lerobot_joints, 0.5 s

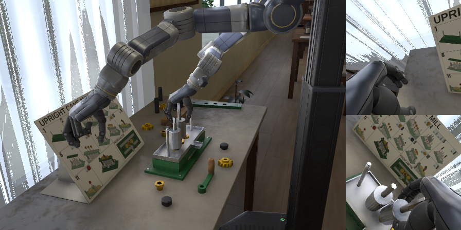R joints 0 47 -88 91 10 -87 84, 403 98 151, 0 1 -100, 100 10 0, 38, tips 14 20 124, 24 72 125, 5 73 125, -10 43 56, -22 41 51. L joints -4 84 99 70 -58 -55 -54, 590 486 252, 0 0 -100, -91 -42 0, 45, tips 15 -17 125, 24 -76 126, 6 -76 125, -10 -41 66, -21 -39 59. Torso joints 679. Base. Camera 241 1200 622, 15 -91 -37, -99 -15 -3
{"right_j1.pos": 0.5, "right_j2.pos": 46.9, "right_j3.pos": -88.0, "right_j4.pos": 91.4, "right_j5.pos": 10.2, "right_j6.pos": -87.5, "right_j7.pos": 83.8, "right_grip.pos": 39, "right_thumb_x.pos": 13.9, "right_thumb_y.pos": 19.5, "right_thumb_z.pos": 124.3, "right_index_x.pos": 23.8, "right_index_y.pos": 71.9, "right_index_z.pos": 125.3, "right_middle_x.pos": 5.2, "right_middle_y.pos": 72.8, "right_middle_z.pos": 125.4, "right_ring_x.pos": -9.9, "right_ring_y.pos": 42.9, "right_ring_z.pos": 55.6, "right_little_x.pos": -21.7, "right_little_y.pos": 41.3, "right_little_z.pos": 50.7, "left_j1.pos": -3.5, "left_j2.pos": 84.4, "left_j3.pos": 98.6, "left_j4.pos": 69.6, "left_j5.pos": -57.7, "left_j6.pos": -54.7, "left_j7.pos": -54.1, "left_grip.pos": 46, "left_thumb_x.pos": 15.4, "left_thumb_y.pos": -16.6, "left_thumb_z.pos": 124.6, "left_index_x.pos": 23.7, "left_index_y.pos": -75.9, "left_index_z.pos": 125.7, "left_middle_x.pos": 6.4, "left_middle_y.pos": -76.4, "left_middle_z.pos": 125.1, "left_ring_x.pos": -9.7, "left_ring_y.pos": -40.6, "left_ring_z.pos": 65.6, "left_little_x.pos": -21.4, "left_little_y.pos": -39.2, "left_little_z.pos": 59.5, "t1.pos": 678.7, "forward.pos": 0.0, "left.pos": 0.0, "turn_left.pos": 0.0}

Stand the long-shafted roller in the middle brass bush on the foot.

{"right_j1.pos": 0.7, "right_j2.pos": 46.8, "right_j3.pos": -88.7, "right_j4.pos": 91.1, "right_j5.pos": 10.0, "right_j6.pos": -86.9, "right_j7.pos": 84.3, "right_grip.pos": 24, "right_thumb_x.pos": 17.9, "right_thumb_y.pos": 52.5, "right_thumb_z.pos": 114.3, "right_index_x.pos": 21.8, "right_index_y.pos": 55.7, "right_index_z.pos": 121.3, "right_middle_x.pos": 5.3, "right_middle_y.pos": 56.2, "right_middle_z.pos": 119.3, "right_ring_x.pos": -10.0, "right_ring_y.pos": 43.1, "right_ring_z.pos": 55.2, "right_little_x.pos": -21.3, "right_little_y.pos": 41.3, "right_little_z.pos": 50.8, "left_j1.pos": -3.5, "left_j2.pos": 84.3, "left_j3.pos": 98.6, "left_j4.pos": 69.7, "left_j5.pos": -57.6, "left_j6.pos": -54.6, "left_j7.pos": -54.3, "left_grip.pos": 47, "left_thumb_x.pos": 15.3, "left_thumb_y.pos": -16.9, "left_thumb_z.pos": 124.5, "left_index_x.pos": 23.6, "left_index_y.pos": -75.9, "left_index_z.pos": 125.3, "left_middle_x.pos": 6.3, "left_middle_y.pos": -76.8, "left_middle_z.pos": 125.0, "left_ring_x.pos": -9.8, "left_ring_y.pos": -40.3, "left_ring_z.pos": 65.7, "left_little_x.pos": -21.3, "left_little_y.pos": -39.2, "left_little_z.pos": 59.0, "t1.pos": 679.7, "forward.pos": -0.1, "left.pos": 0.1, "turn_left.pos": 0.0}
